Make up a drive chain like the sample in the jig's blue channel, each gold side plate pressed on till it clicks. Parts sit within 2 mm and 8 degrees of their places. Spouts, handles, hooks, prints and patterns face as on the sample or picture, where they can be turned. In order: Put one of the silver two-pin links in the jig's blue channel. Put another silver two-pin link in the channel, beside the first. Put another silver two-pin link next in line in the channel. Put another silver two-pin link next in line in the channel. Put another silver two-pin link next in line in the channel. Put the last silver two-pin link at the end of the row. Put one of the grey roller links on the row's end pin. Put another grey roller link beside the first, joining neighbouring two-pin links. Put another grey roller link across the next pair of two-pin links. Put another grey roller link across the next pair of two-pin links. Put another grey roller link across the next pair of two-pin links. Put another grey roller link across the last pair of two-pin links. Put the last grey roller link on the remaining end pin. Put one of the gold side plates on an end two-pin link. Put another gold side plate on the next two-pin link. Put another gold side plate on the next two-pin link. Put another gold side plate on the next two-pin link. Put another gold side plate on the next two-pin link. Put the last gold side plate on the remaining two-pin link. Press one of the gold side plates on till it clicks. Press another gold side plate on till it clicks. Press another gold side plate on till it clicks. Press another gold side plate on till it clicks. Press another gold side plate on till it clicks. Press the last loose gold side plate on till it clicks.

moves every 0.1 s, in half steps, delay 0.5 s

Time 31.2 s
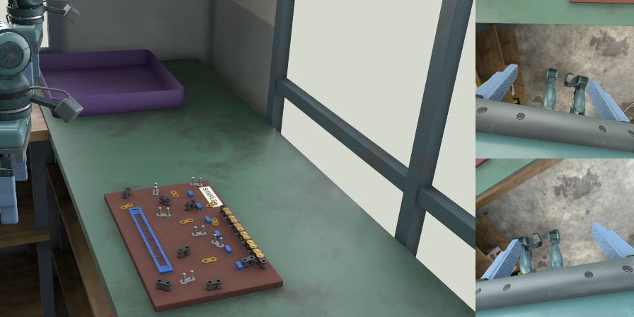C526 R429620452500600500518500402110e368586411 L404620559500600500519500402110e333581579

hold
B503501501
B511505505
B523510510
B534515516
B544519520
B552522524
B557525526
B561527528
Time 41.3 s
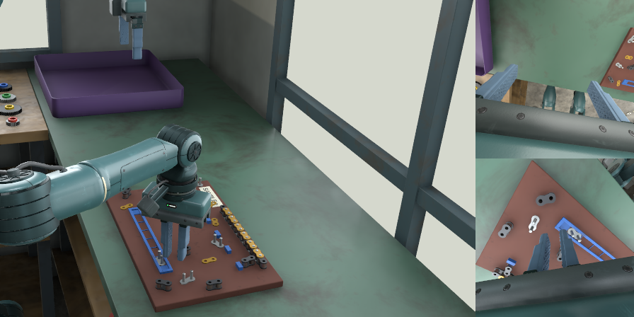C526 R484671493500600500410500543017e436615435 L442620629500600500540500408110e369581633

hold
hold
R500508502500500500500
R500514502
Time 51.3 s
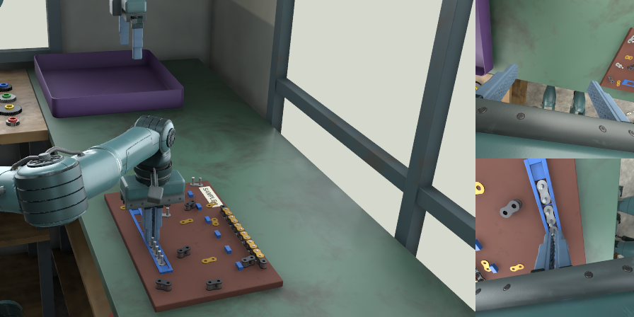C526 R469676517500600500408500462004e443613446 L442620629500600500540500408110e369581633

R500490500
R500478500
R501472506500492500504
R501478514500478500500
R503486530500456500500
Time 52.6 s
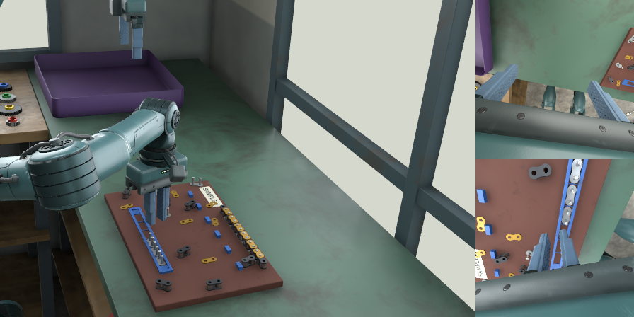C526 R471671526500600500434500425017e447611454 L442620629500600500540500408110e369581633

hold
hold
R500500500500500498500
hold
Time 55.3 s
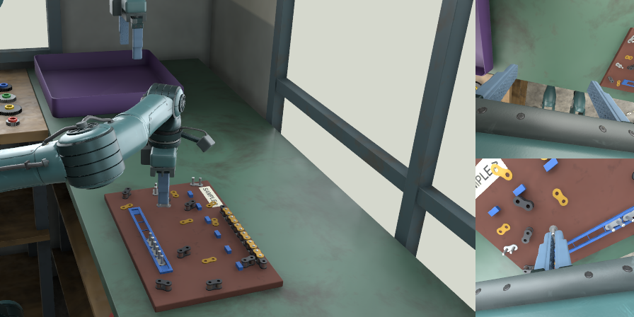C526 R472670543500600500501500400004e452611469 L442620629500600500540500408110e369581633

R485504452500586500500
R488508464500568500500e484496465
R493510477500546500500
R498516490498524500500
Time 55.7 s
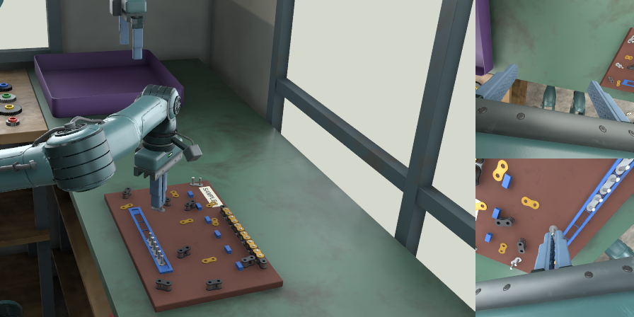C526 R469668534500600500447500415004e448608459 L442620629500600500540500408110e369581633

R499522496
R500520500
R500514500500500500500
hold
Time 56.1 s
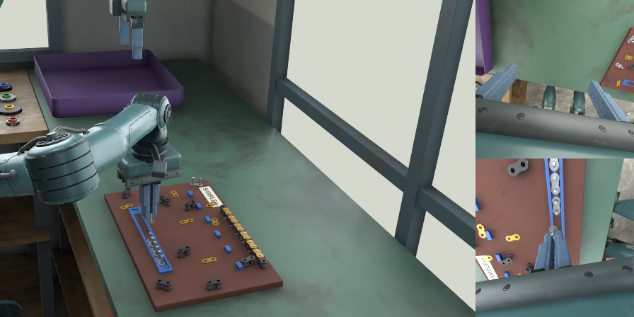C526 R467669525500600500412500452004e445608453 L442620629500600500540500408110e369581633

hold
hold
R500504502
R500508502
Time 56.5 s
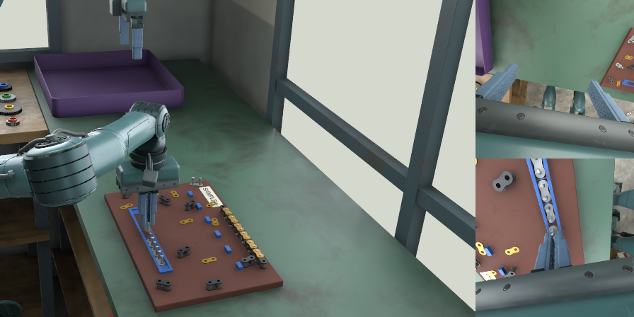C526 R466673524500600500408500461004e445609452 L442620629500600500540500408110e369581633

R498512500
R498512500
R500510500
hold
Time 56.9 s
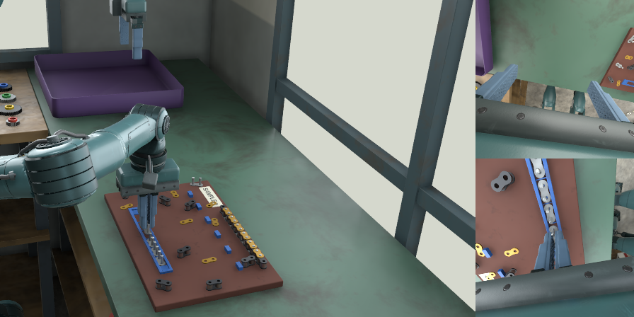C526 R466674524500600500408500461004e445610452 L442620629500600500540500408110e369581633

hold
R500504500
hold
R501504498
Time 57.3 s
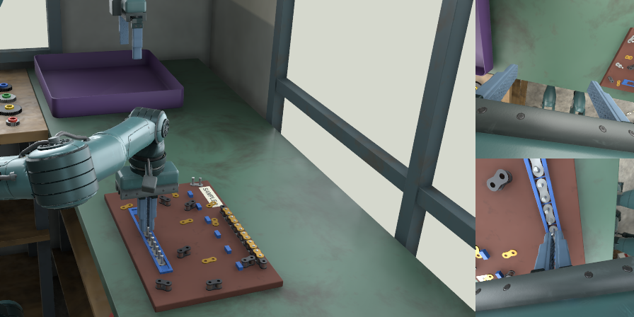C526 R466676524500600500408500461004e446610452 L442620629500600500540500408110e369581633

hold
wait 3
R501504498500502500500
R501502496
R501504496
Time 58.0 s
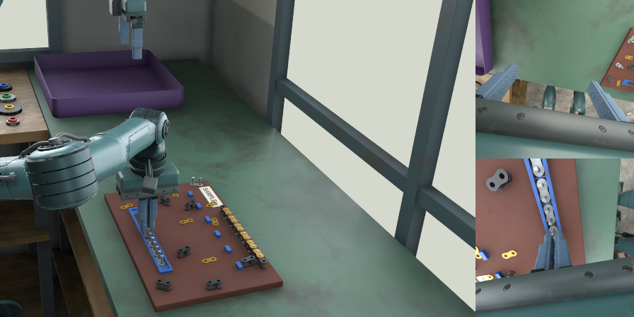C526 R466676524500600500408500461004e446610452 L442620629500600500540500408110e369581633

hold
R502502500
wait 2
R502502500500500500510
R501502498500500500509
hold
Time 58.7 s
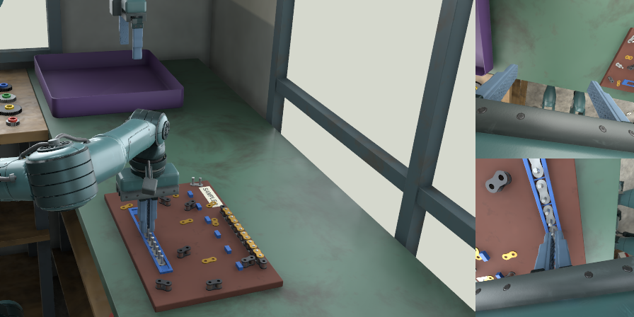C526 R466676524500600500407500462004e446611452 L442620629500600500540500408110e369581633

hold
R499490502
R500476502
R504470509500494500504
R509476522500482500500
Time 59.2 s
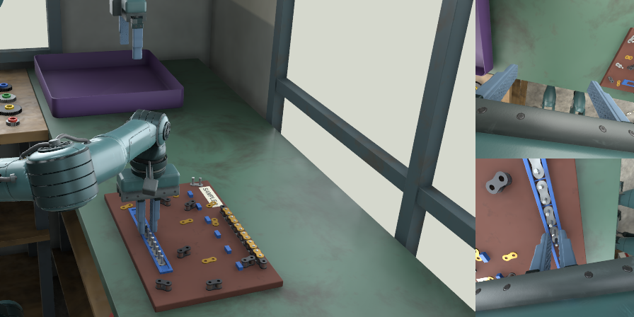C526 R466677524500600500407500462013e446611452 L442620629500600500540500408110e369581633

R520484549500466500500
R533490581500450500500e528490584
R543492605500438500500e529492608
R545494613500434498500
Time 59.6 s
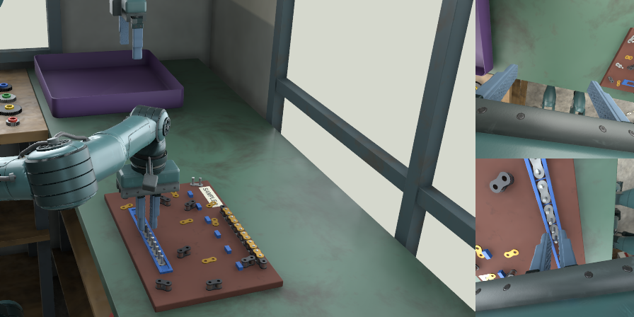C526 R466674524500600500408500462013e445610452 L442620629500600500540500408110e369581633

R545498613500432498500
R544500611502432500500
R547502612502432500500
R547504614501434498500
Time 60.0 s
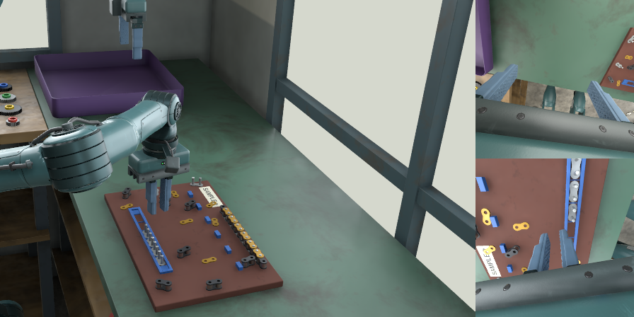C526 R471670536499600500421499438017e449608461 L442620629500600500540500408110e369581633

R539508596500442498500
R528512565500456498500
R516510535501474498500
hold
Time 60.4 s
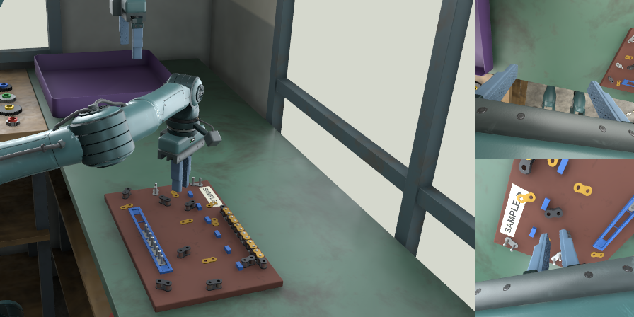C526 R481670563499600500465500406017e453612493 L442620629500600500540500408110e369581633

R503500503500498500500
R502500500500500500500
hold
hold
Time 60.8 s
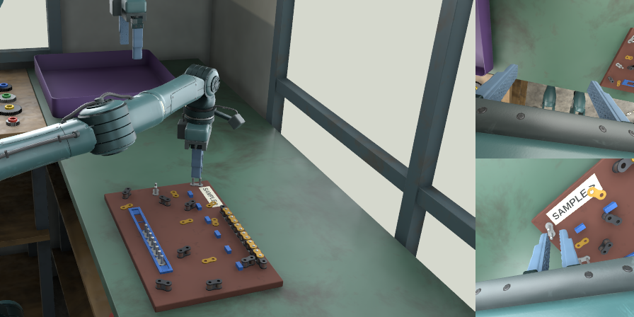C526 R487672577500600500496500400017e450617510 L442620629500600500540500408110e369581633

R498508499
R494516499
R494522499
R498520500500502500483
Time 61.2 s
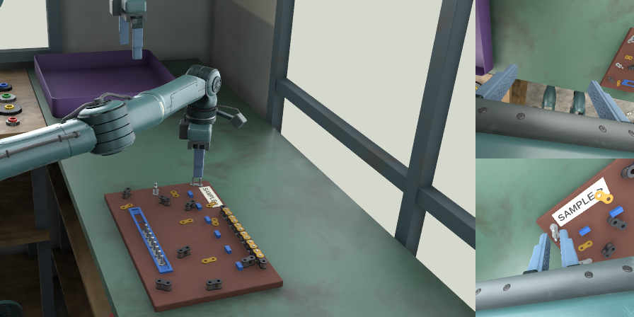C526 R487672578500600500499500400017e450618513 L442620629500600500540500408110e369581633

R500514502
R500508502500500500500
hold
hold
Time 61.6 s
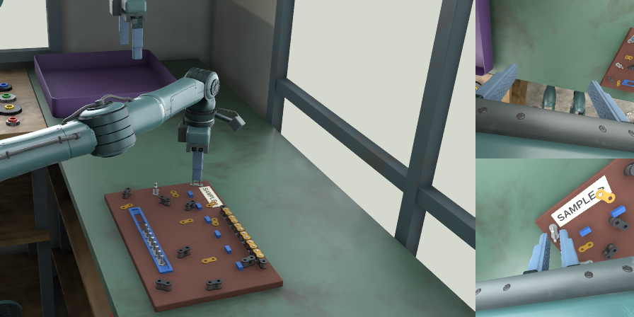C526 R486675578500600500498500400017e450619512 L442620629500600500540500408110e369581633

hold
hold
R498492500
R498482500
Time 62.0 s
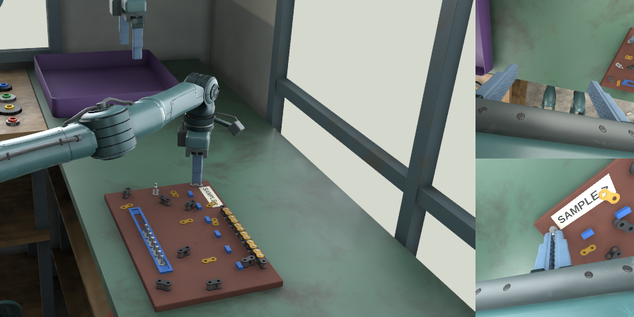C526 R487676578500600500498500400004e450620512 L442620629500600500540500408110e369581633

R500468500
R500466498500502500500
R493472487500512500500
R485480471500524500500
R472488441500542500500e514466421
R460492417500556502500
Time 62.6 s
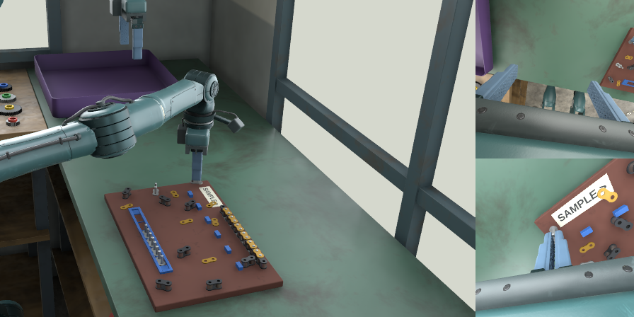C526 R486674578500600500498500400004e450619512 L442620629500600500540500408110e369581633

R451496403500564502500
R448498401500568502500
R449500403499568502500
R451502405499566502500
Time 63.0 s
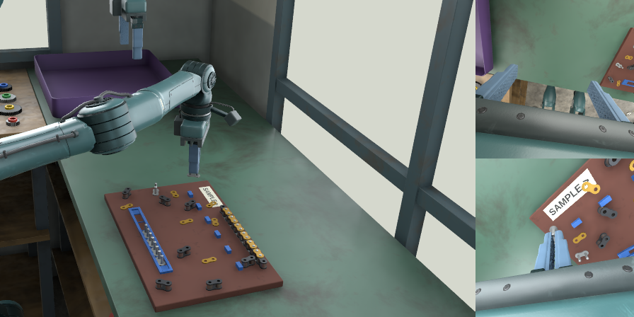C526 R484669574500600500486500401004e451616508 L442620629500600500540500408110e369581633

R451504403499566502500e478484398
R452506407500564500500e473488403
R463510429500552500500e477496427
R477514456499534502500
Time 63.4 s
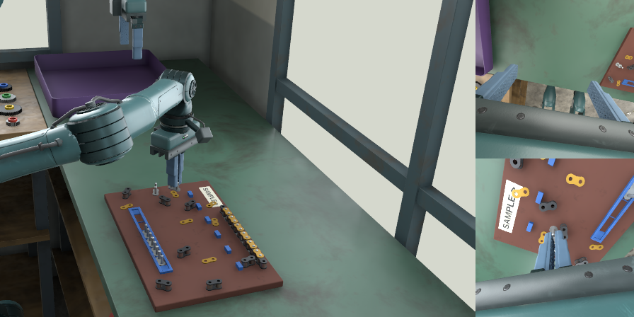C526 R475668555500600501443501418004e452609485 L442620629500600500540500408110e369581633

R491520479499518502500
R497522495
R500520500
R500514500
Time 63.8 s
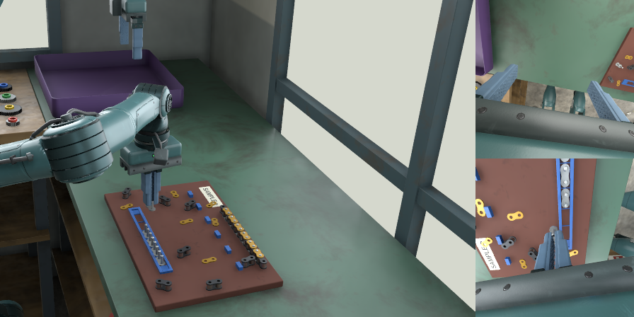C526 R464669534501600501411501454004e447606460 L442620629500600500540500408110e369581633

hold
hold
hold
R500502500
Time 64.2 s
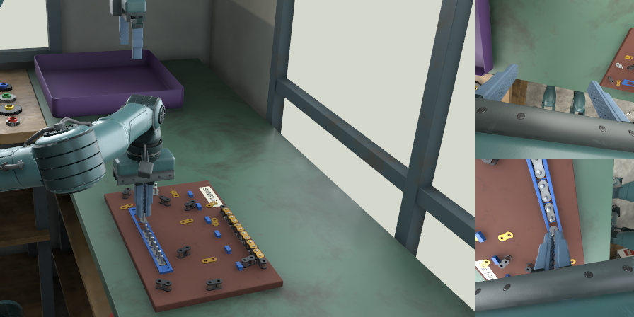C526 R463673531500600500408500462004e447607458 L442620629500600500540500408110e369581633

R500506502
R500512502
R500514500
R500510500
hold
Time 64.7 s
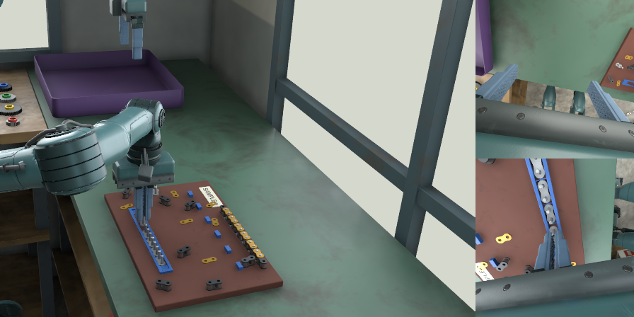C526 R463674531500600500408500461004e447608458 L442620629500600500540500408110e369581633

hold
R500500500500500500510
R500500500500500500509
hold
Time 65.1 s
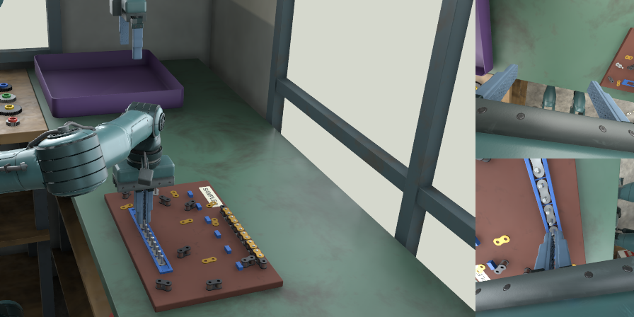C526 R463676531500600500408500461004e448609458 L442620629500600500540500408110e369581633

hold
R500492500
R500478500
R500472510500504500504
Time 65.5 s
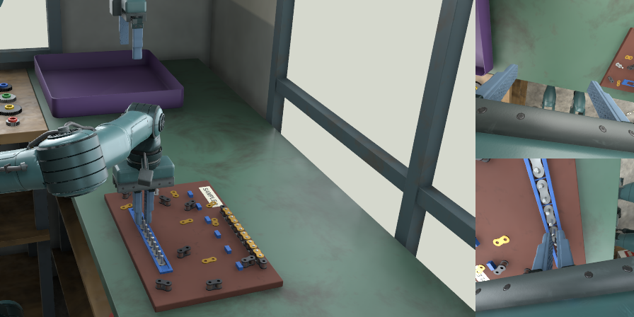C526 R463676531500600500408500461014e448609458 L442620629500600500540500408110e369581633

R502476526500508500500
R505484556500516500500
R509490592500524498500e515478591
R511496619500528498500e515482618
R511500629500530500500e509492629
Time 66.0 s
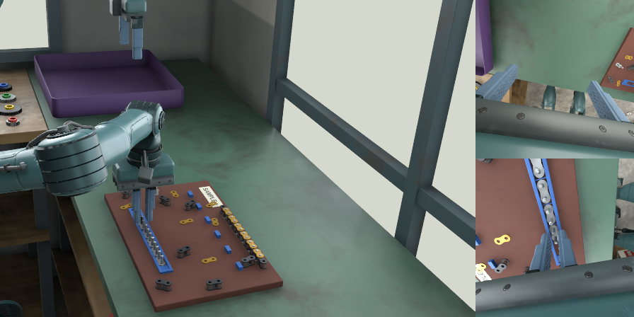C526 R463674531500600500408500461013e447608458 L442620629500600500540500408110e369581633

R509504611502526500500
R507510576502520500500
R504512542502512500500
hold
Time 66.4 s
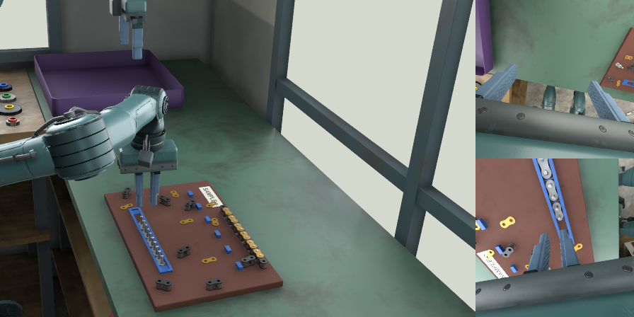C526 R464670542500600500404500472017e449605469 L442620629500600500540500408110e369581633

hold
R500500500500500498500
R500500500
hold
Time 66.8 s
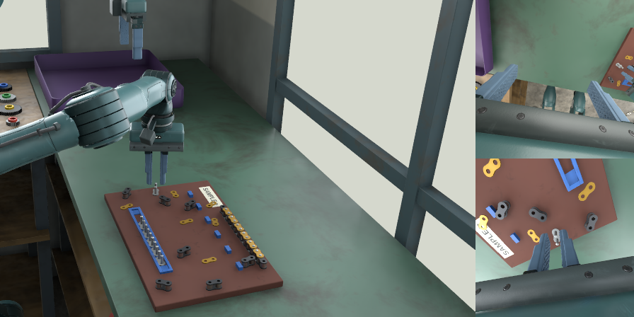C526 R466672566499600500400499491017e450605493 L442620629500600500540500408110e369581633

R500504500
R496510501
R494518501
R496520501
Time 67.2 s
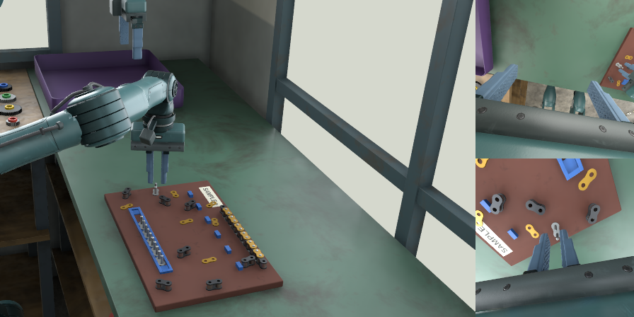C526 R466672567500600500400500492017e450605494 L442620629500600500540500408110e369581633

R500516500500502500483
R500510500
hold
hold
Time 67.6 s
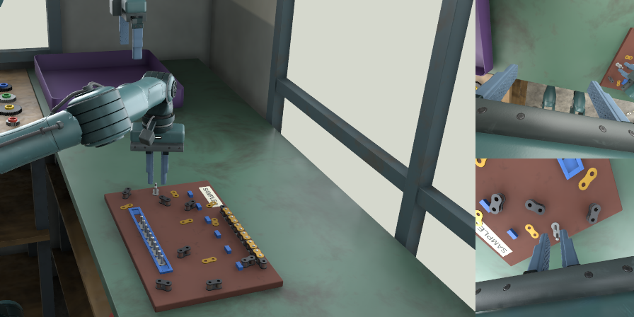C526 R465673567500600500400500492017e450605494 L442620629500600500540500408110e369581633

hold
hold
hold
R500490500
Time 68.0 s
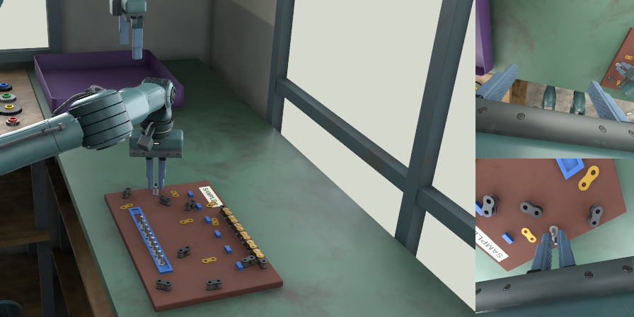C526 R465676567500600500400500493005e451607494 L442620629500600500540500408110e369581633

R500480500
R500470502
R500466498500498500500
R499470486500494500500
R495480468500488502500
R488490441500480502500
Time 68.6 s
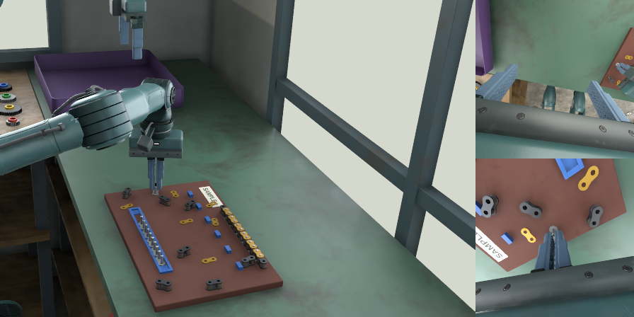C526 R465676567500600500400500493004e451607494 L442620629500600500540500408110e369581633

R484496413500474500500
R481500400500470500500e493496399
R481504402499470502500e488500404
R485508426499476502500
